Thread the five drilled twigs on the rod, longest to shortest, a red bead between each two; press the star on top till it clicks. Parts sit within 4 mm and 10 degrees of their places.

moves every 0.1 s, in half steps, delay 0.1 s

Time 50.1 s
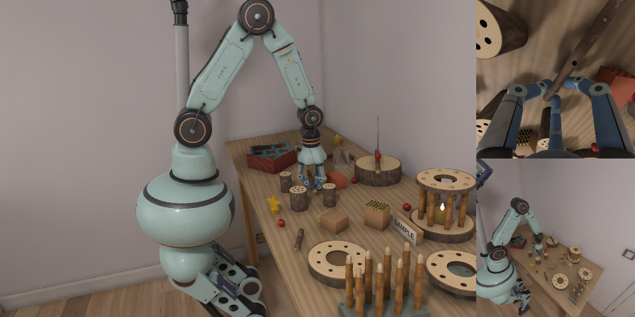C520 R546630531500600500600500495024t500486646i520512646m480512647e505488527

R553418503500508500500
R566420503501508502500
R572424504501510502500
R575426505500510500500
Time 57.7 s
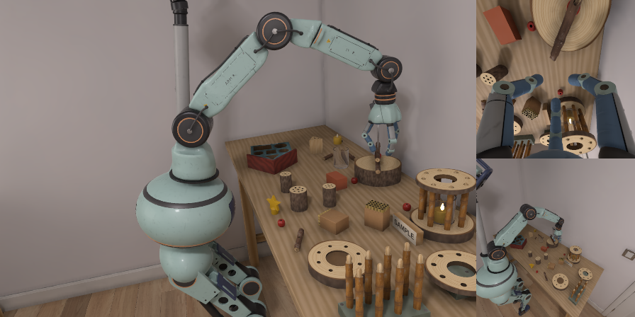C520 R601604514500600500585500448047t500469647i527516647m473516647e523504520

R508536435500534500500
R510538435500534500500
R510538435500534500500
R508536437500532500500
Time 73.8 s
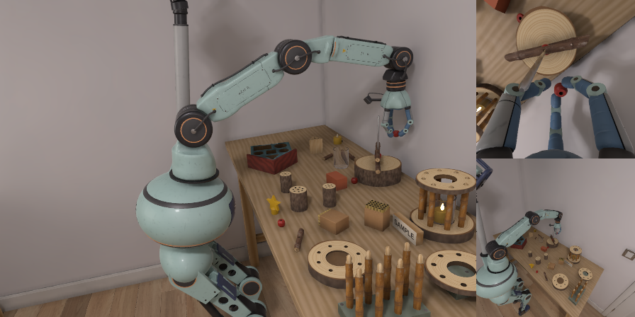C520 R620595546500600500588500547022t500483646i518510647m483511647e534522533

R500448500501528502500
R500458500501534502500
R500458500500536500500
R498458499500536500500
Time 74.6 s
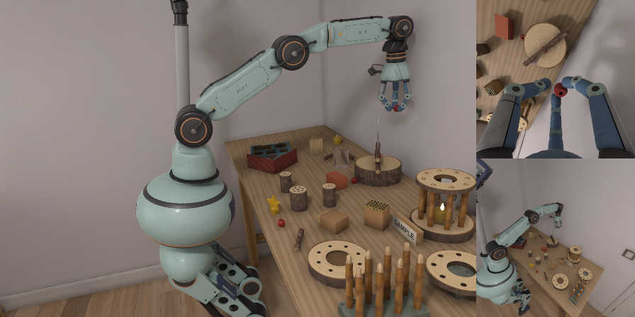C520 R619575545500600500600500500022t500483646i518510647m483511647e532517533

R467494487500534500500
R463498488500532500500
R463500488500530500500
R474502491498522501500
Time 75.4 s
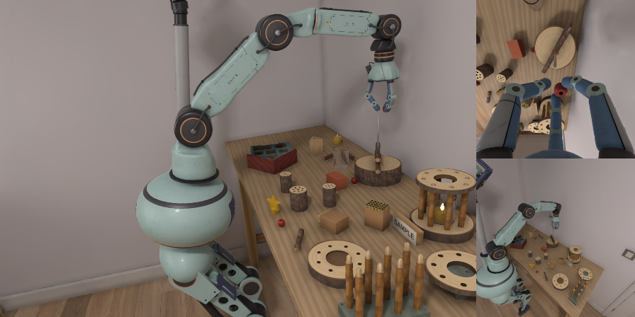C520 R608574541500600499594500467022t500483646i518510647m483511647e522504531

hold
hold
R495502510
R490504522
R485506534
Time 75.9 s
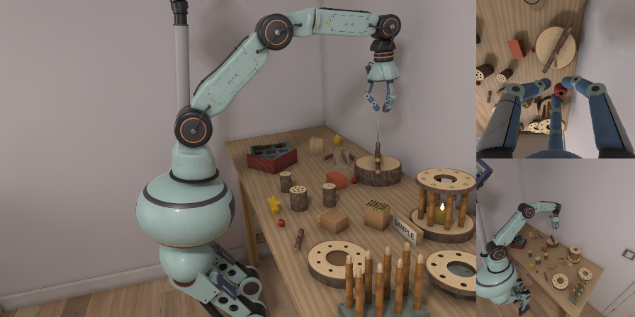C520 R608574543500600499594500467022t500483646i518510647m483511647e521503532

R484508536
R488516522
R494520508
R500520500
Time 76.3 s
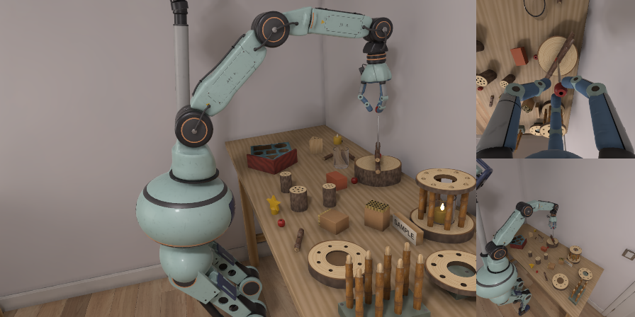C520 R605577548500600499594499467022t500483646i518510647m483511647e520502534

R500518500
R500512500
R500504500
hold
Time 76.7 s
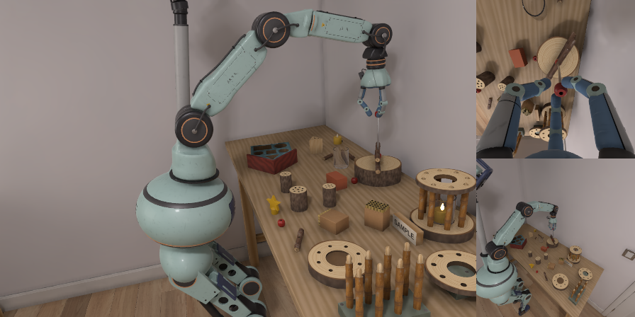C520 R605580548500600499594500467022t500483646i518510647m483511647e520502534

hold
hold
R500512500
R500524500
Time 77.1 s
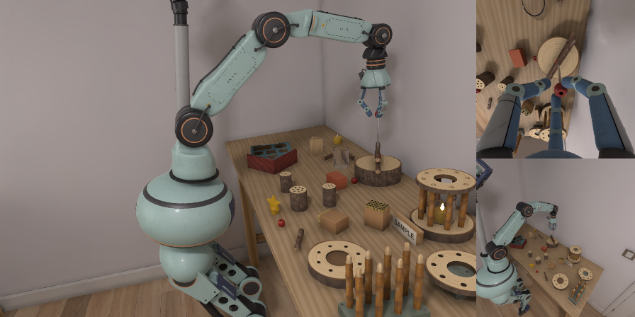C520 R605581548500600499594500467022t500483646i518510647m483511647e520502534

R498536501497500490500
R498542501494500479500
R494542502490502472500
R494542502488502468500
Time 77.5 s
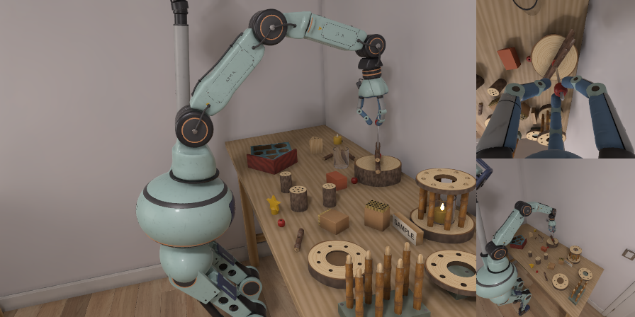C520 R605590548513599495593486467022t500483646i518509647m483511647e516498535

R496542501488500468500
R496544499488500468500
R496544499488500468500
R496546499489500470500
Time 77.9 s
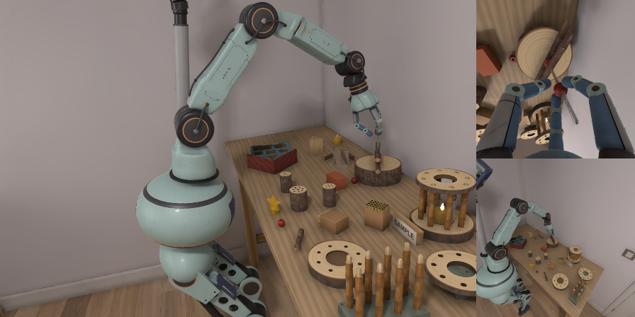C520 R605599548536592487587461469022t500483646i519509647m484511646e511494537

R497548503492500481500
R498548501
R500540500
R500526500
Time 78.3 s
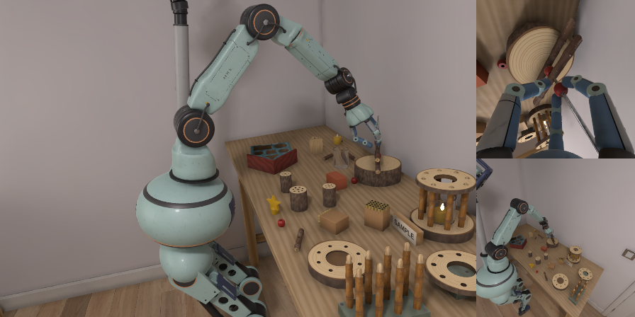C520 R604609549544588484583453470022t500483646i519509647m484511646e514497538

hold
R500502500
hold
hold
Ri496500499m503500499
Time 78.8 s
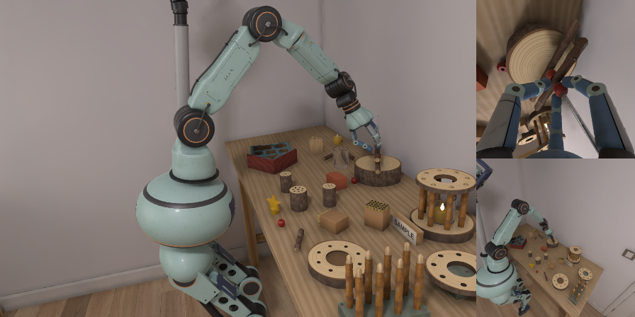C520 R604610549544588484583453470022t500483646i519509647m484511646e514497539

Ri500500501m501500500
Rt500498500i502501500m498501500
Rt500495500i503502500m496502500
Rt500490500i506505499m492504500
Ri505504499m494503500
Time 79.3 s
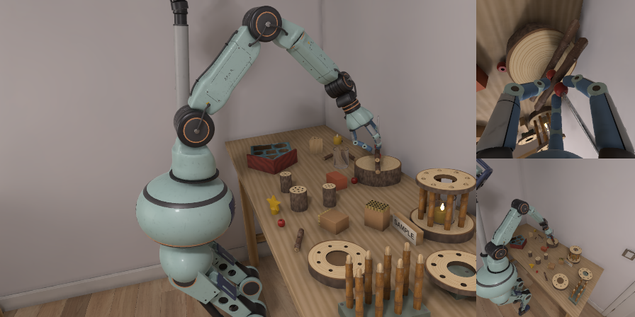C520 R604610549544588484583453470029t500479647i521511647m481513647e514497539

Ri502502499m497501500
hold
Rm500499500
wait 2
R500490500
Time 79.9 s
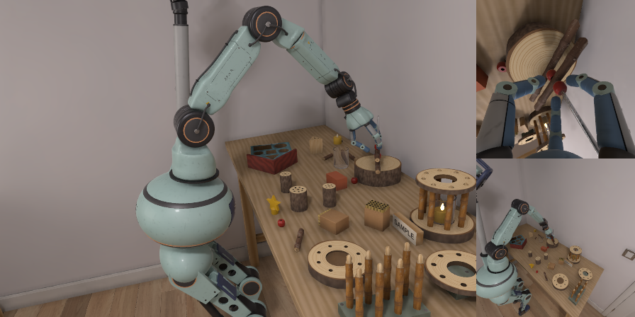C520 R604610549544588484583453470039t500472647i525514646m476514647e514497539

R500478500
R500458500
R500440500
R498424501
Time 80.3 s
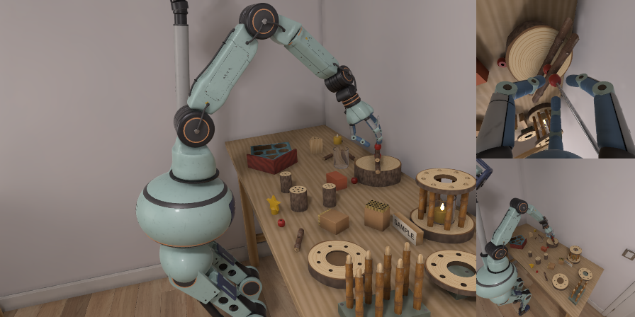C520 R604601549544588484583453470039t500472647i525514646m476514647e510494538

R498412501
R500406500
R500410500
R500418500
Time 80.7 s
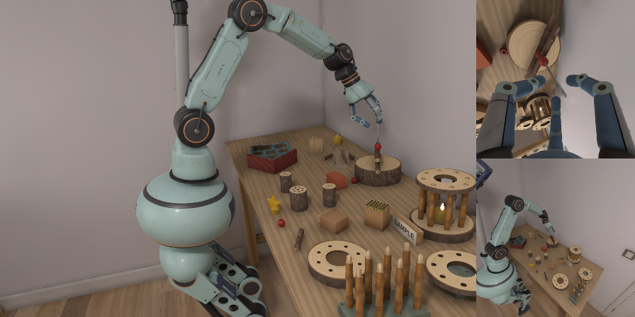C520 R604582549544588484583453470039t500472647i525514646m476514647e502487535

R500434500
R500452500
R500470500
R502488499
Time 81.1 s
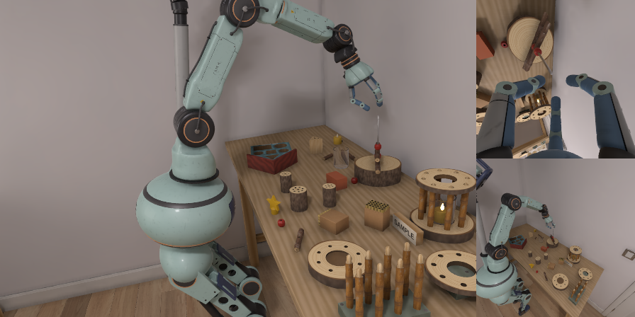C520 R604571549544588484583453470039t500472647i525514646m476514647e498485534

hold
hold
R500500500
hold
B499504500
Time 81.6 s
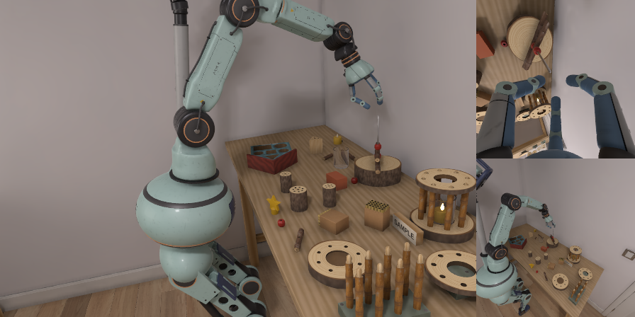C520 R604570548544588484583453470039t500472647i525514646m476514647e498485534

B499510500
R499500504 B499516500
R499500504500498500500 B498522500
B498528500
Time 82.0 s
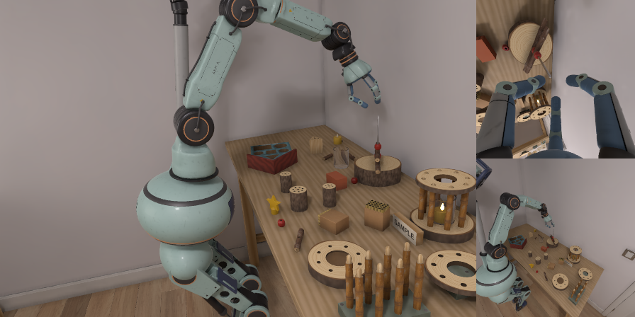C520 R603570555544588484583453471039t500472647i525514646m476514647e497485541

B498532500
B497533500
B497533500
R499500498 B497533500
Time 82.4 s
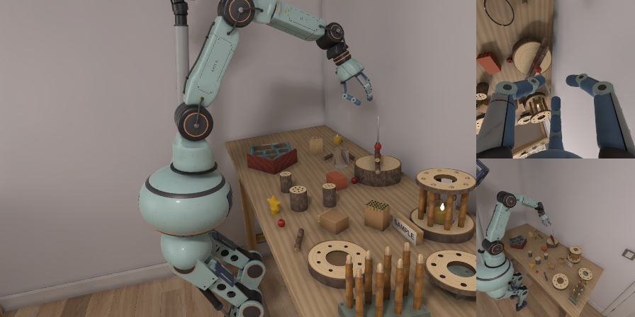C520 R601570569544588484583453471039t500472647i525514646m476514647e495485555

B498531500
B498527500
B498523501
B499517501
